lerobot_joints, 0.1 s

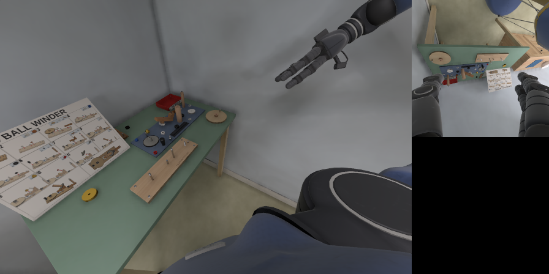R joints 72 110 -40 122 -71 53 2, 443 -522 379, 32 65 -70, -66 67 33, 152, tips 0 -92 177, 15 90 178, -15 90 178. Torso joints 588. Base. Camera 124 -46 577, 64 -32 -70, -45 -89 -1
{"j1.pos": 71.6, "j2.pos": 109.8, "j3.pos": -39.5, "j4.pos": 122.1, "j5.pos": -71.3, "j6.pos": 53.1, "j7.pos": 1.8, "grip.pos": 100, "thumb_x.pos": 0.0, "thumb_y.pos": -91.8, "thumb_z.pos": 176.7, "index_x.pos": 15.2, "index_y.pos": 90.2, "index_z.pos": 178.2, "middle_x.pos": -15.2, "middle_y.pos": 90.2, "middle_z.pos": 178.2, "t1.pos": 587.9, "forward.pos": 0.0, "left.pos": 0.0, "turn_left.pos": 0.0}

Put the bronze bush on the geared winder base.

{"j1.pos": 75.4, "j2.pos": 106.5, "j3.pos": -42.9, "j4.pos": 121.3, "j5.pos": -72.0, "j6.pos": 52.7, "j7.pos": -2.3, "grip.pos": 100, "thumb_x.pos": 0.0, "thumb_y.pos": -91.7, "thumb_z.pos": 176.7, "index_x.pos": 15.2, "index_y.pos": 90.1, "index_z.pos": 178.2, "middle_x.pos": -15.2, "middle_y.pos": 90.1, "middle_z.pos": 178.2, "t1.pos": 588.0, "forward.pos": 0.0, "left.pos": 0.0, "turn_left.pos": 0.0}
